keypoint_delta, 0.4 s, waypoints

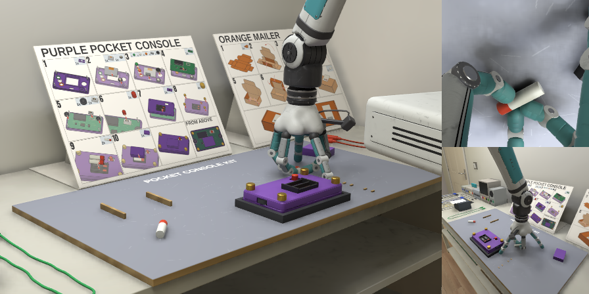R 167 407 1376, 0 100 -1, -98 0 -21, 11, tips 0 -15 132, 102 -33 138, 7 11 133, -7 11 132, -103 -33 137. Base. Camera 424, 1 25 97, 100 -2 0

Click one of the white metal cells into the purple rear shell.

R500452479488500495509500505t500505497i498500501m498497498r501498498l511503506 B500500500
